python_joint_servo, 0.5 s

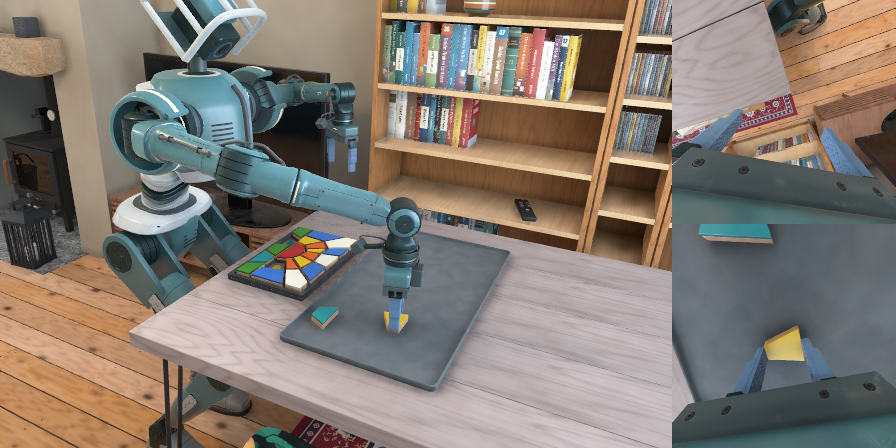R joints 90 22 -111 46 -75 75 12, 623 -238 27, 0 0 -100, -18 98 0, 48. L joints 117 103 -111 139 -90 98 -90, 257 372 124, 0 0 -100, -80 60 0, 109. Torso joints 259. Base. Camera 863 -1158 621, -34 85 -39, 92 38 2
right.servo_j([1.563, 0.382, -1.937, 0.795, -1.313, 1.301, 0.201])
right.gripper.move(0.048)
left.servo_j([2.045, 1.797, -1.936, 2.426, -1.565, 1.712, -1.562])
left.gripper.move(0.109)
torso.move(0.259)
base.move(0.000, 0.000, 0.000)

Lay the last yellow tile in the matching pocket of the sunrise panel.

right.servo_j([1.642, 0.451, -1.929, 0.964, -1.328, 1.345, 0.131])
right.gripper.move(0.038)
